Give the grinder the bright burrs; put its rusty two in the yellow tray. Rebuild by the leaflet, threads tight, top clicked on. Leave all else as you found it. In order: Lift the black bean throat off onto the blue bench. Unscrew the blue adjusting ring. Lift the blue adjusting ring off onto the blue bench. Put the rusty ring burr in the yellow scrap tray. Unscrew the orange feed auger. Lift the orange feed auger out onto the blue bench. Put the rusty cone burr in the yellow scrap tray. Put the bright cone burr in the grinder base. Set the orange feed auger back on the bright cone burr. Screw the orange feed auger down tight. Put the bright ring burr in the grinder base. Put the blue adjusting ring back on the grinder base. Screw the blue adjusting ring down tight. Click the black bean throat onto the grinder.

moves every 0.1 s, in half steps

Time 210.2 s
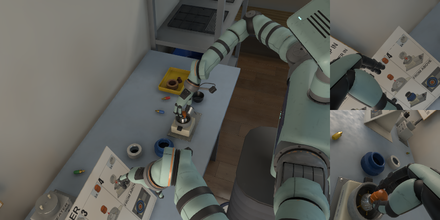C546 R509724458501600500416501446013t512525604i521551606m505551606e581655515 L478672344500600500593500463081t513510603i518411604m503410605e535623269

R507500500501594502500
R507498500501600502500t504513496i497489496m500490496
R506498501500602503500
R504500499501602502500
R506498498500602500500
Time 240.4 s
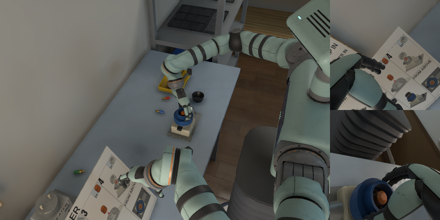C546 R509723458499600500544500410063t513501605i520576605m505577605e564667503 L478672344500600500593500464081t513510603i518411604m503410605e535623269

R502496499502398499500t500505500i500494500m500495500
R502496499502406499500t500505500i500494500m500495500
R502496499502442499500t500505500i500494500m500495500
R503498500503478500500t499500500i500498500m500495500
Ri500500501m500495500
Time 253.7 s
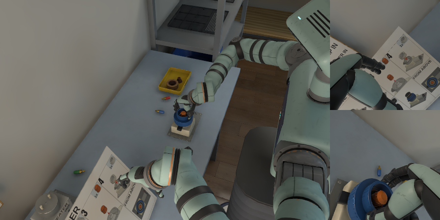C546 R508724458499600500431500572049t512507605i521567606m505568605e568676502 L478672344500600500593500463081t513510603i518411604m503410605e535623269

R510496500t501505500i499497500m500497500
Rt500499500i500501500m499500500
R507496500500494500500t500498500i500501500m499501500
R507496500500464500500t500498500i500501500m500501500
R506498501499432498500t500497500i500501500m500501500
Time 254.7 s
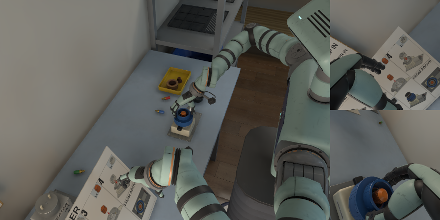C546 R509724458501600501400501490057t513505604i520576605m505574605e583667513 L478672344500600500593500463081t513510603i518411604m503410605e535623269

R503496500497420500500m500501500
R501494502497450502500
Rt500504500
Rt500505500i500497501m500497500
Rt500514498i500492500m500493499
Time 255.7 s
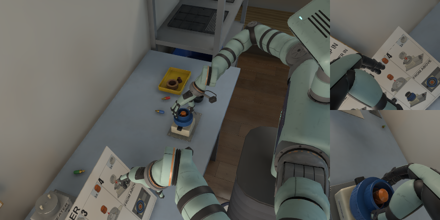C546 R510724457500600500400500492048t506512604i523572605m507574605e584665514 L478672344500600500593500464081t513510603i518411604m503410605e535623269

R500498503500572500500t510525495m498486498
R502498503500490500500t514525495
hold
Rt515526494i496488499m499488498
R504498495
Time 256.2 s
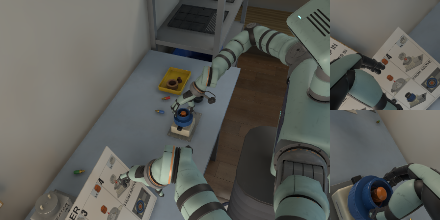C546 R510724458500600500400500493048t511512604i521573605m504572605e584667513 L478672345500600500593500463081t513510603i518411604m503410605e535623269

hold
R502496496500500500500
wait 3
Rt510523495i497488499m501490498
R502498493t505511499i499495500m500496499
Rt500499500i500501500m499500500
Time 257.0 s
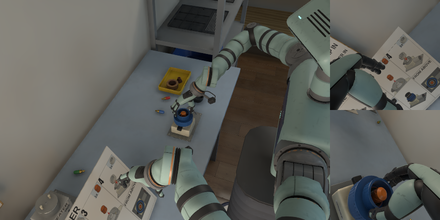C546 R510724458500600500400500492049t511512604i520574605m504572605e584667513 L478672344500600500593500463081t513510603i518411604m503410605e535623269

Rm500501500
Rt501499500i500502500m500501500
Rt502498500i500502500m501502500
R503498498500502500500t502497500i500504500m500504500
Rt503487500i500508500m501510500
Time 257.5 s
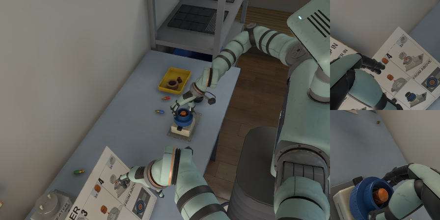C546 R510724457500600500400500493055t511508604i521577605m504576605e583667513 L478672344500600500593500463081t513510603i518411604m503410605e535623269

Rt502489500i500506500m501509500
Rt501493500i499502500m501504500
R503496500i499498500m501498500
R503478500500506500500i500497500m501496500
R501456502500512500500i500499500m501498500
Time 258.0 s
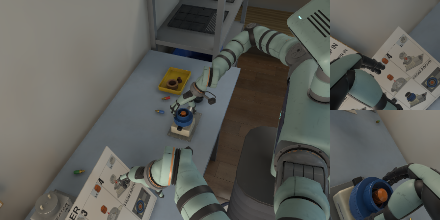C546 R510722458500600500400500496070t512498604i520580605m505581605e583666513 L478672344500600500593500464081t513510603i518411604m503410605e535623269

R508450514500518500500
R518456534500524500500
R528484556500526500500
R536514573500526500500
R539530581500526500500
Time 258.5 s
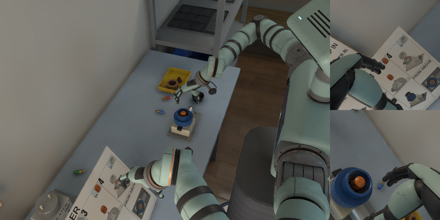C546 R514715467500600500401500515070t512498604i520580605m506581605e591660517 L478672344500600500593500463081t513510603i518411604m503410605e535623269

R540532582500528500500
R539532581500528500500
R538532579500526500500
R536530577500526500500
R534528574502526499500
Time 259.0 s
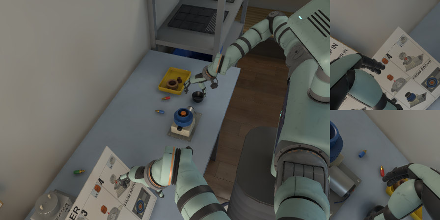C546 R524725490500600499408500539070t512498604i520580605m506581605e607658519 L478672344500600500593500463081t513510603i518411604m503410605e535623269

R529524560502520499500
R522516544500514500500
R513508525500508500500e508490501
hold
hold
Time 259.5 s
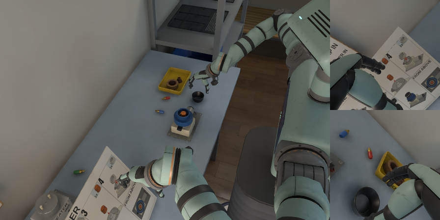C546 R529730502500600499415501552070t512498604i520580605m506581605e611656519 L478672344500600500593500463081t513510603i518411604m503410605e535623270

hold
R502496499
R502496499
R500496497
hold
hold
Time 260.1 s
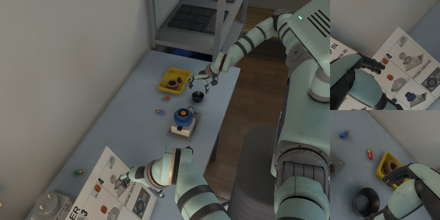C546 R529730502500600499415501552070t512498604i520580605m506581605e611656519 L478672344500600500593500463081t513510603i518411604m503410605e535623269

R500514500
R500532503
R501540504
R501542502t500503500i500497500m500497500
R500536500t500505500i500494500m500495500
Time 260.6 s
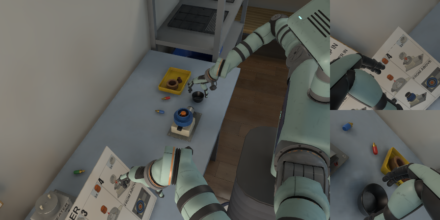C546 R528739502500600499415501552069t512499604i520580605m506580605e609662519 L478672344500600500593500463081t513510603i518411604m503410605e535623269

R503526500m500495500
R503512500t500505500i500494500m500495500
R502502499t500505500i500494500m500495500
Rt500505500i500494500m500495500
R502498499500498500500t500504500i500495500m500495500
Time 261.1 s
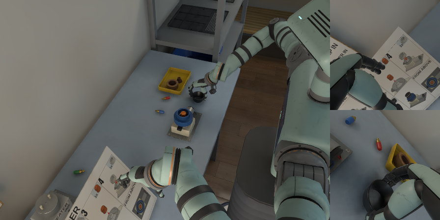C546 R528743503500600499415501552054t512505605i520571605m506573605e609665518 L478672344500600500593500463081t513510603i518411604m503410605e535623269

Rt500499500i500500501m500495500
Rt501506500i500497500m500498500
Rt501520498i499491499m499493498
Rt502532494i499485498m499487497
Rt502534492i499484497m499485496
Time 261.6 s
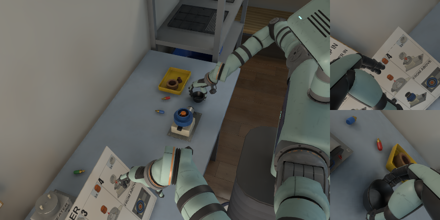C546 R528743503500600499414501551048t512508604i520569605m505570605e609665518 L478672344500600500593500463081t513510603i518411604m503410605e535623269

Rt503534492i499481497m500483496
R502494499501498502500i498481497
R502482499501496502500
R500466497500492500500
R495444486500490500500
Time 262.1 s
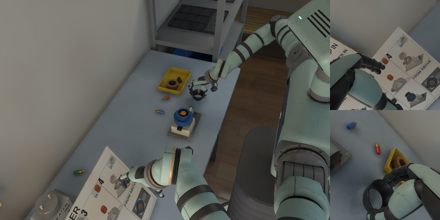C546 R528738502500600500412500547048t512508605i520569605m505569605e610662519 L478672344500600500593500463081t513510603i518411604m503410605e535623269

R488428469500488500500
R477428448502486499500
R470434428500486500500
R465438421500486500500e450494499
R464440420500486500500e440494496
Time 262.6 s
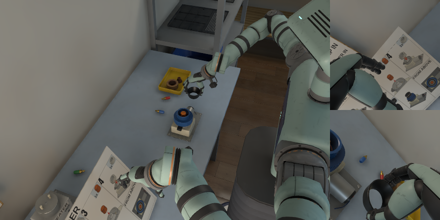C546 R520720485500600501407500536048t512508605i520569605m505569605e603657519 L478672344500600500593500464081t513510603i518411604m503410605e535623270

R466440419500486500500
R466440419499486498500
R466444423499486498500
R469450426498486501500
R474470437498486501500
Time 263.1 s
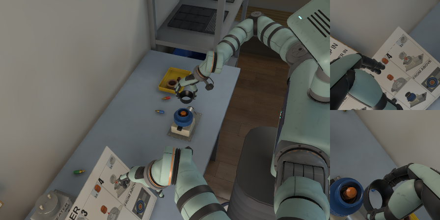C546 R511706464500600500403500523048t512508605i520569605m505569605e585656516 L478672344500600500593500464081t513510603i518411604m503410605e535622270

R480494453500486500500
R489516471500486500500
R497530485498486501500
R500536493498486501500
R502534499501486502500
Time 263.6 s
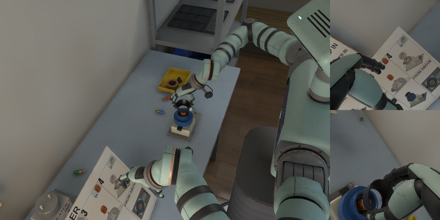C546 R509713458500600500400500510048t512508605i520569605m505569605e579661513 L478672344500600500593500463081t513510603i518411604m503410605e535623269

R503524500501488502500
R503512500
R503502500498498501500
R502498499
hold
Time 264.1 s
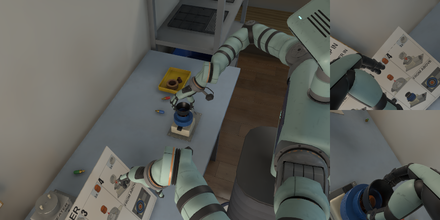C546 R508716458500600500400500505048t512508605i520569605m505569605e581664513 L478672344500600500593500463081t513510603i518411604m503410605e535623269

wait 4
R504498502
R504500502
R504504502
R503508500
R503508500
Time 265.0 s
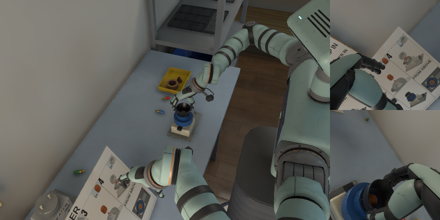C546 R509717458500600500400500505048t512508605i520569605m505569605e581665513 L478672344500600500593500463081t513510603i518411604m503410605e535623269

R503506500
R503506500
R503510500
R504512502
R502512503
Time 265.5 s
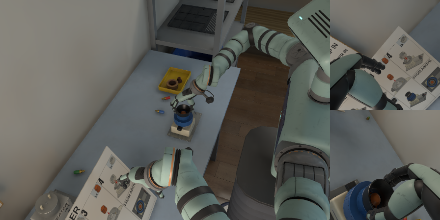C546 R509719458499600500400499505048t513508605i520569605m505569605e581666513 L478672344500600500593500463081t513510603i518411604m503410605e535622269

R502512503
R504516502
R503518500
R502520503
R504518502
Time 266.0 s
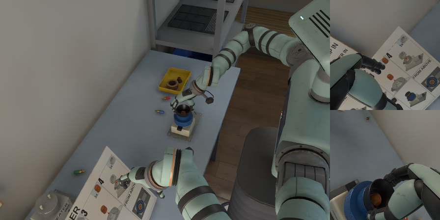C546 R509720458499600500400499505047t512508604i520568605m505568604e581667512 L478672344500600500593500463081t513510603i518411604m503410605e535622270

hold
hold
R504510502
R504504502
R504498502
R504494502
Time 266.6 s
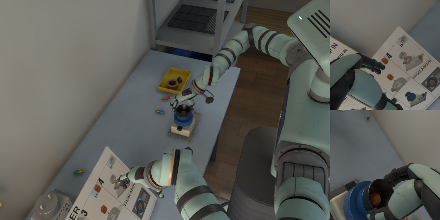C546 R509719458500600500400500505048t512508605i520568605m505569605e581666513 L478672344500600500593500463081t513510603i518411604m503410605e535622270

R503494500
hold
hold
R503494500500498500500t501518498i499491499m500492499
Rt500499500i500499500m500499500
Ri500501500m500501500
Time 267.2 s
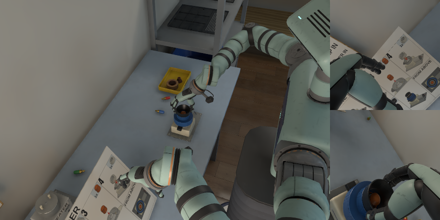C546 R509719458500600500400500504051t513506605i520570605m505570605e582666513 L478672344500600500593500463081t513510603i518411604m503410605e535623269

Rt500499500i500501500m500501500
Rt500499500i500502500m500502500
Rt500498500i500502500m500502500
Rt500493500i500508500m500509500
R503498500t500491500i499511500m500511500
Rt500494500i499507500m500508500
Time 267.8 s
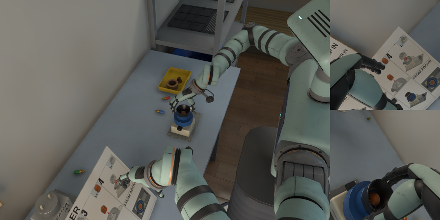C546 R509719458500600500400500504070t513498605i520580606m505580605e582666513 L478672344500600500593500463081t513510603i518411604m503410605e535623269

R503494500m500502500
R503476500
R503456500t500501500
R510442510
R518438524
